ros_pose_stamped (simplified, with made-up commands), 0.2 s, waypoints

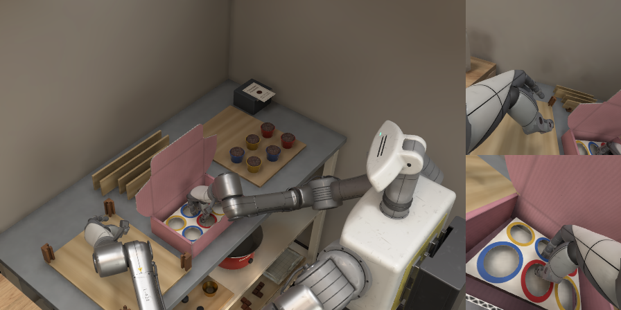R 664 7 23, 0 0 -100, 100 -2 0, 9, tips 15 32 134, 17 66 136, 7 47 75, -11 44 67. L 714 308 210, 22 -80 -56, -97 -26 -1, 34, tips 13 -16 134, 16 -85 136, 6 -47 80, -11 -44 72. Base. Camera -221 997 1501, 45 -59 -67, -78 -63 4
right_pose: {position: {x: 0.6642, y: 0.0071, z: 0.0232}, orientation: {x: 0.715, y: 0.699, z: 0.001, w: 0.001}}
right_gripper: {position: 0.0085}
right_thumb: {thumb_x: 0.0154, thumb_y: 0.0316, thumb_z: 0.1344}
right_index: {index_x: 0.0169, index_y: 0.0656, index_z: 0.1356}
right_middle: {middle_x: 0.0070, middle_y: 0.0470, middle_z: 0.0748}
right_ring: {ring_x: -0.0107, ring_y: 0.0438, ring_z: 0.0668}
left_pose: {position: {x: 0.7136, y: 0.3078, z: 0.2101}, orientation: {x: 0.700, y: -0.538, z: 0.374, w: 0.283}}
left_gripper: {position: 0.0339}
left_thumb: {thumb_x: 0.0130, thumb_y: -0.0163, thumb_z: 0.1338}
left_index: {index_x: 0.0164, index_y: -0.0855, index_z: 0.1356}
left_middle: {middle_x: 0.0065, middle_y: -0.0473, middle_z: 0.0802}
left_ring: {ring_x: -0.0109, ring_y: -0.0435, ring_z: 0.0718}
base: {forward: 0.0000, left: 0.0000, turn_left: 0.000}

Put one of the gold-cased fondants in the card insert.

right_gripper: {position: 0.0238}
right_thumb: {thumb_x: 0.0134, thumb_y: 0.0206, thumb_z: 0.1344}
right_index: {index_x: 0.0159, index_y: 0.0781, index_z: 0.1356}
right_middle: {middle_x: 0.0070, middle_y: 0.0475, middle_z: 0.0770}
right_ring: {ring_x: -0.0107, ring_y: 0.0433, ring_z: 0.0701}
left_pose: {position: {x: 0.7135, y: 0.3077, z: 0.2102}, orientation: {x: 0.700, y: -0.538, z: 0.374, w: 0.283}}
left_gripper: {position: 0.0343}
left_thumb: {thumb_x: 0.0127, thumb_y: -0.0164, thumb_z: 0.1338}
left_index: {index_x: 0.0163, index_y: -0.0856, index_z: 0.1356}
left_middle: {middle_x: 0.0064, middle_y: -0.0473, middle_z: 0.0795}
left_ring: {ring_x: -0.0109, ring_y: -0.0428, ring_z: 0.0713}
